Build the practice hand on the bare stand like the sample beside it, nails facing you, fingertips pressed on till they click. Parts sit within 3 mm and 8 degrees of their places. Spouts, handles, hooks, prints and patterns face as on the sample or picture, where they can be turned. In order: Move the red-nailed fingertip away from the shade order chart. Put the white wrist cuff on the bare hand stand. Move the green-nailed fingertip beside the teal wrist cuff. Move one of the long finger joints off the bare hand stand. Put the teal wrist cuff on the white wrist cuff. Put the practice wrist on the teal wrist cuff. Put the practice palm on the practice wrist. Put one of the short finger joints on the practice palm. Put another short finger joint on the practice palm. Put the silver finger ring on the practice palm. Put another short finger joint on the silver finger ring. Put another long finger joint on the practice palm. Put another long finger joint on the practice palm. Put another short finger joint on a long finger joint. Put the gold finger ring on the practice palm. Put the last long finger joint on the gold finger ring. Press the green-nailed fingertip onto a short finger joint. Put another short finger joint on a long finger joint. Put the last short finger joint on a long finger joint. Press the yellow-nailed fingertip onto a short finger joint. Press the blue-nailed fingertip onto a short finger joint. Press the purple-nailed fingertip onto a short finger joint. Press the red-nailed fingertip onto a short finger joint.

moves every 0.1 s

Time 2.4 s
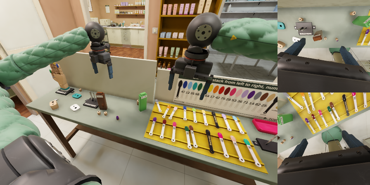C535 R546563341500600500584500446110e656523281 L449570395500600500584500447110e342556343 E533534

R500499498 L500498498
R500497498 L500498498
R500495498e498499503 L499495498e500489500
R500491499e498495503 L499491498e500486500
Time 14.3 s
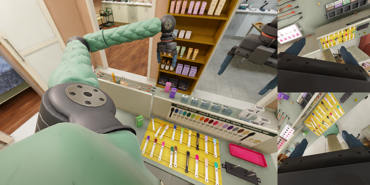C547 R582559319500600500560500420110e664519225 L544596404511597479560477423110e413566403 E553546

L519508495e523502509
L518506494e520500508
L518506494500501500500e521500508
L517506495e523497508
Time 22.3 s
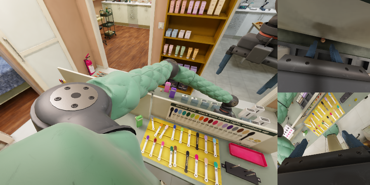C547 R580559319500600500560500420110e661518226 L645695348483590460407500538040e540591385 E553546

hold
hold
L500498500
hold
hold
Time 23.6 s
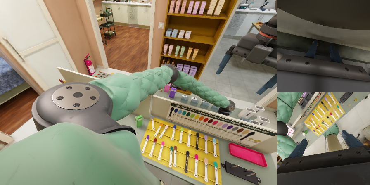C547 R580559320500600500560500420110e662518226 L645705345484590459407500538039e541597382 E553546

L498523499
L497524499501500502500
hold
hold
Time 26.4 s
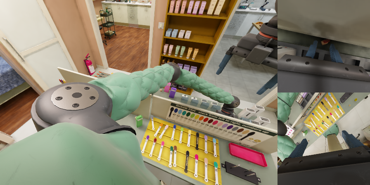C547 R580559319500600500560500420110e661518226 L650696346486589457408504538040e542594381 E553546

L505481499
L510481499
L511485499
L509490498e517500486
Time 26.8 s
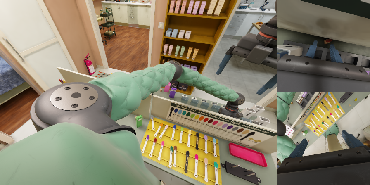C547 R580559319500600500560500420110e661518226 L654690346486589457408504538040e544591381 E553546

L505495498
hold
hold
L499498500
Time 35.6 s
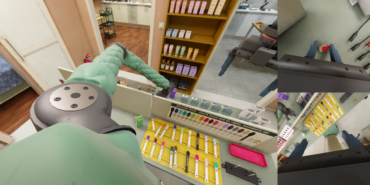C547 R582560318500600500560500420110e664519223 L541710411462591487468500595038e464578411 E553546

R525511477501502500500
R533514470500502500500 L500496499
R538517465500503500500e514520455 L500489499
R538518465500503500500e512518453 L500482498500498500500
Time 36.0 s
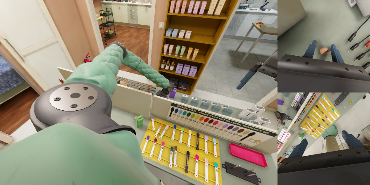C547 R595566307500600500558500418110e669526206 L541709411462591487468500595046e463578412 E553546

R538518465500503500500e510521452 L496479497499491502500
R538519465500503500500e508522450 L493480497498482503500
R538519465500503500500e505522450 L494485496497474504500
R539518465e502519450 L497490496497468505500
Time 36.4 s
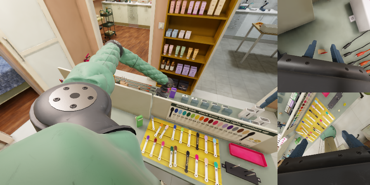C547 R611575294500600501554501416110e673533184 L539702411463590476446500584046e458575413 E553546

R540519464499502500500 L500493495496465505500
R540518465500503499500 L501492495495466504500e497506499
R540519464500503499500 L501493497495467504500
R539518464500503500500 L503493498495467503500
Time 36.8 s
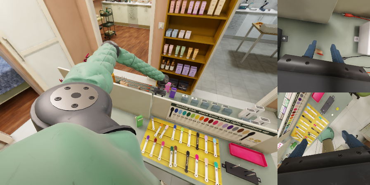C547 R631584277500600500551500414110e671541160 L540699410477584452409500542046e453576412 E553546

R538518465500503500500e492515456 L502496499494467502500
R539519465500503500500e490512458 L501498501494466501500
R536517467500503500500e489509464 L503499501494467500500
R534516470 L503500502493466499500e483507496
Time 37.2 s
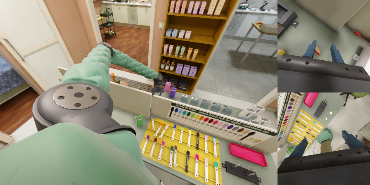C546 R647592264499600501547501412110e667544140 L541697411504579439400500493046e444577411 E553546

R525511477500502499500e493509481 L504500502493466498500
R517506485 L505501503494465498500
R508505492 L505505502495466498500
L506503502495467497500e481504494
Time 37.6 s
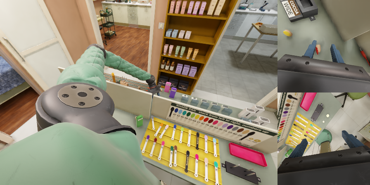C546 R654595259500600501545501411110e664548132 L544700413537573443416499445046e432579409 E553546

L504503501497476497500e489503496
R499499498 L502504500498485498500e497506498
L501503498499493498500e501506499
L501500498500498499500
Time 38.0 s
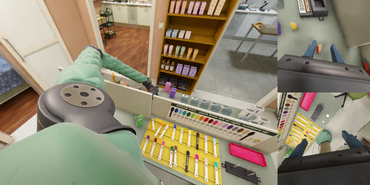C546 R654596258500600500545500411110e664548132 L545702413550570449429500430046e428580407 E553546

hold
hold
L499498499
hold
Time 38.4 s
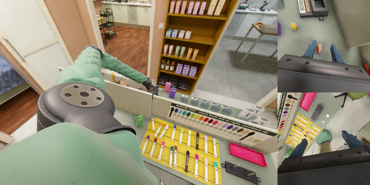C546 R654596258500600500545500411110e664548132 L545702413550570449429500430046e427580407 E553546

R499498498 L499498499
R499498497 L499498499
R499498497
hold
hold
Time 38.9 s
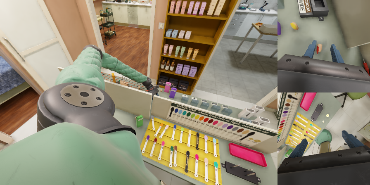C546 R654595258500600500545500411110e664548132 L545702413550570449429500430046e427580407 E553546

L502503501500497500500
L504509503500494500500
L504513502500495500500
L503514501501497500500
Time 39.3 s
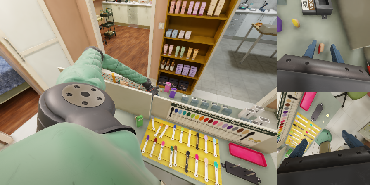C546 R654595258500600500545500411110e664548132 L546706414553570452433499426046e429582407 E553546

L501512501501498500500
L499511499
L500505498
L500500498
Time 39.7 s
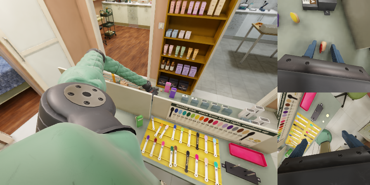C546 R654595258500600500545500411110e664548131 L546711415553570453434500425046e430585406 E553546

hold
hold
L500499499500500500460
L500499499500500500460
L500498499500500500460
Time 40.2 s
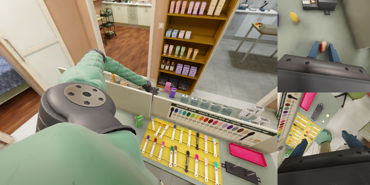C546 R654595258500600500545500411110e664548132 L546711415553570453434500425020e430585406 E553546

L499498499500500500480
hold
hold
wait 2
L500496499
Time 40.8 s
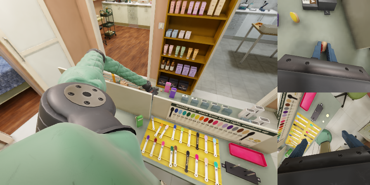C546 R654595258500600500545500411110e664548132 L546711415553570453434500425017e430585406 E553546

L500489499
L500482499501500501500e502491503
L499484499505499505500e504485505
L499489500509498510500e509481507
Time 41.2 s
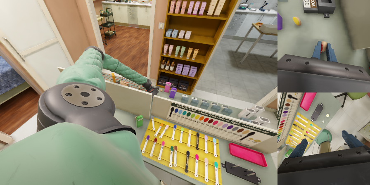C546 R654595258500600500545500411110e664548131 L546707415553572454434500424017e429581407 E553546

L498494500511498513500e515482508
L499495501511498514500e520480509
L500495501511497515500e523480509
L501495501512497515500
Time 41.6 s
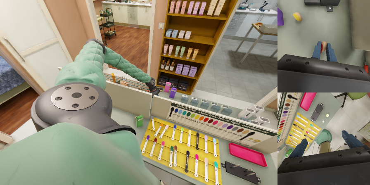C546 R654595258500600500545500411110e664548132 L546705416537588470438500422017e433571410 E553546

L500496500512497515500e524488507
L501496499511497515500e525494506
L501497499511497515500e526499505
L501497499511497515500
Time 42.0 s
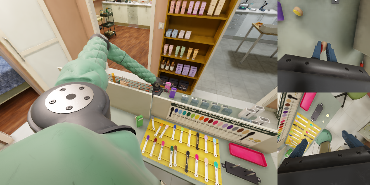C546 R653595258500600500545500411110e664548132 L546703416518597486441500419017e441567412 E553546

L501498499511497515500e529505504
L502498500511497516500
L502499499511497516500
L502497499511497515500
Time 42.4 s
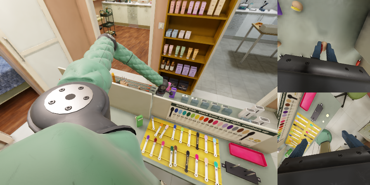C546 R654595258500600500545500411110e664548132 L547703416495600503445500417017e452567414 E553546

L501498499510497516500
L501497499510497516500
L501498499510497516500e541510499
L501499498509497516500e537516497
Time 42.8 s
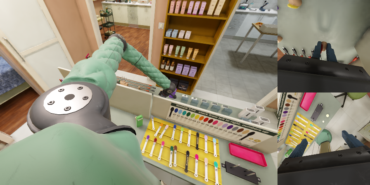C546 R653595258500600500545500411110e663548132 L547703417472595517449500414017e466568415 E553546

L501500498509497516500
L500501499509497516500
L499501500509497516500
L498501500509497516500
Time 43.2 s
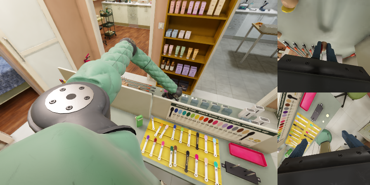C546 R653595258500600501545500411110e663548132 L548704416450583526453500412017e481573413 E553546

L497501500509498516500e538521490
L497503500508498515500e529528489
L497509499505498509500
L498513499
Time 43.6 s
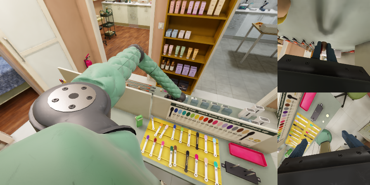C546 R653595258500600501545500411110e663548132 L546706417434568533456500410017e491581410 E553546

L499508500
hold
hold
hold
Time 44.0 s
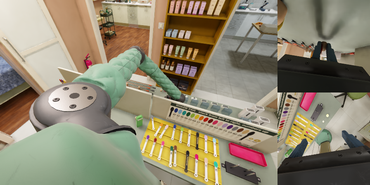C546 R653595258500600501545500411110e663548131 L547709417434568533456500410017e492583409 E553546

hold
L499499500
L499500501
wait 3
L499500499
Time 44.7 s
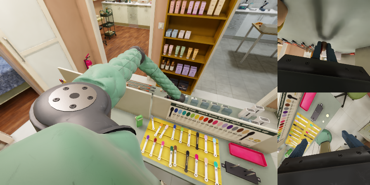C546 R653595258500600501545500411110e663548131 L547709417434568533456500410017e492583409 E553546

L499502499
L499503500
L499503500
hold
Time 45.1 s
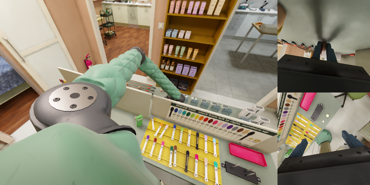C546 R653595258500600501545500411110e663548132 L547711417434568533456500410017e493584409 E553546

hold
hold
L499499500500500500523
hold
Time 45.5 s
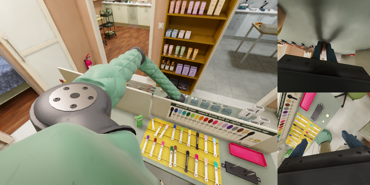C546 R653595258500600501545500411110e663548132 L547711417434568533456500410028e493584409 E553546

hold
hold
hold
hold
L500494499
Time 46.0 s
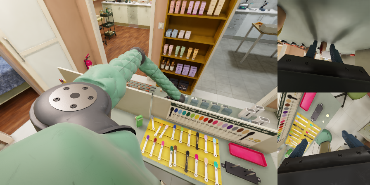C546 R653595258500600501545500411110e663548132 L547711417434568533456500410040e493584409 E553546

L502487498
L504480497
L506475496
L506471497498499496500
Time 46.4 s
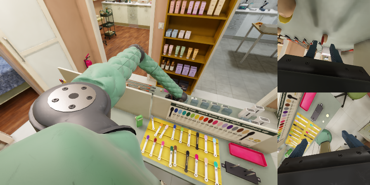C546 R653595258500600501545500411110e663548131 L549703416434568533456500410040e491580410 E553546

L505466498495498490500e480479508
L503460500493497486500e472476509
L504456499493496485500e466477508
L505456499493496484500e465480506
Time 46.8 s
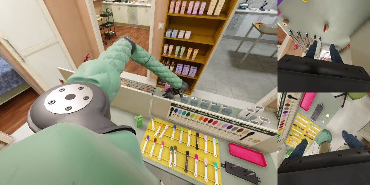C546 R653595258500600501545500411110e663548131 L552685415449583523460501408040e477570414 E553546

L507455499493497484500e464480505
L510454499493497485500e469481503
L513452498494497486500e476486501
L517451497495497488500e485485501
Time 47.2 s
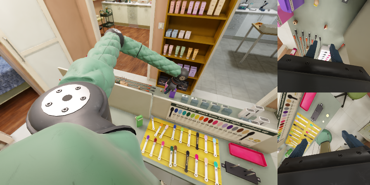C546 R653595258500600501545500411110e663548132 L556668415466593514464500407040e461561415 E553546

Re503501507 L520449496496497489500e492484501
L523448495496497490500
R500497499500500500500 L524448496496497490500
L524450495496498490500
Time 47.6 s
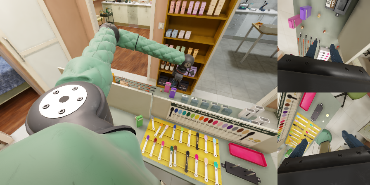C546 R653595258500600500545500411110e663547132 L567644414482598506468500405040e455554415 E553546

L524447496497498490500e503488501
L522451496497498490500e507486500
L523452496497498490500
L518462496497498493500
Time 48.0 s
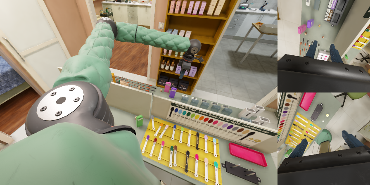C546 R653595258500600500545500411110e663547132 L576626412495600502471500404040e453548415 E553546

L512472497498498495500
R499499499 L506485498499499497500
L502492498
hold
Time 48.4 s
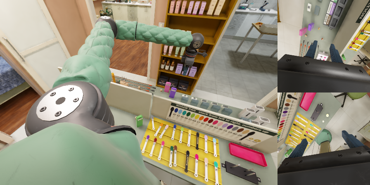C546 R653595258500600500545500411110e663547132 L580618412500600500472500404040e453546415 E553546

L499499499
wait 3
L499498498
hold
hold
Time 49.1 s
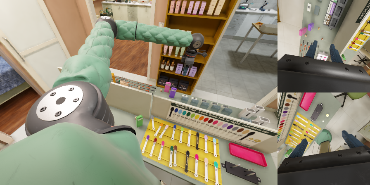C546 R653595258500600500545500411110e663547132 L580618411500600500472500404040e453546415 E553546

hold
B498503505
B492513518
L497499500 B483525535
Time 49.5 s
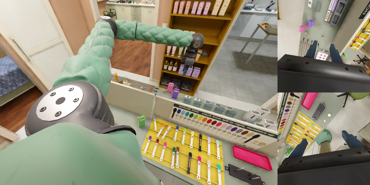C546 R652596259499600501545501411110e660547131 L578618412499600500472500404040e454546417 E553546

B476535549
B472539557
B472539558
B475536552
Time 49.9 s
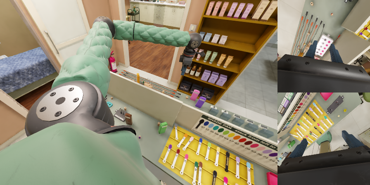C547 R651594258501600500546499411110e665547126 L578618411500600499472499404040e457547413 E553546

B482527538
B491514519
hold
hold
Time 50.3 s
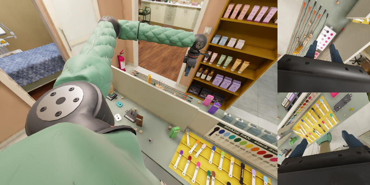C547 R657595256500600500545500411110e665548128 L584618409500600500472500404040e460546414 E553546

hold
hold
hold
hold
